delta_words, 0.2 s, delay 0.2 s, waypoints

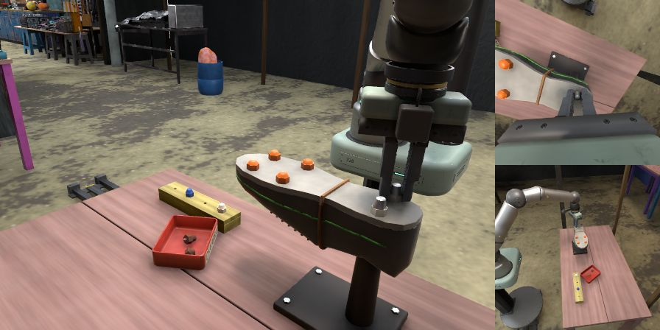R 189 215 427, 0 100 0, 97 0 -25, 15. Base. Camera 430, 1 40 92, 100 -2 0

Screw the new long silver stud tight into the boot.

R near 1 cw 26 close 15 B500500500
